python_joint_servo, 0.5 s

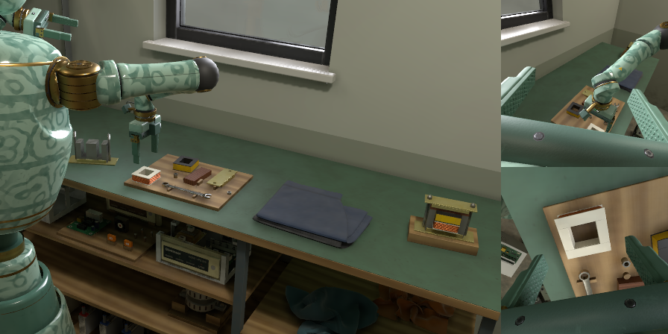R joints 102 51 -118 116 -121 80 -38, 415 -243 102, 1 -1 -100, 99 -15 1, 92. L joints 113 50 -87 136 61 -27 -127, 399 -11 472, 38 -91 -18, -92 -35 -15, 110. Torso joints 342. Base. Camera -1065 -926 815, 89 20 -42, 25 -97 7
right.servo_j([1.773, 0.895, -2.058, 2.020, -2.116, 1.388, -0.667])
right.gripper.move(0.092)
left.servo_j([1.965, 0.877, -1.520, 2.370, 1.056, -0.465, -2.208])
left.gripper.move(0.110)
torso.move(0.342)
base.move(0.000, 0.000, 0.000)

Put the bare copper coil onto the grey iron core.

right.servo_j([1.724, 0.881, -2.066, 1.991, -2.143, 1.350, -0.649])
right.gripper.move(0.088)
left.servo_j([1.965, 0.876, -1.520, 2.369, 1.056, -0.465, -2.208])
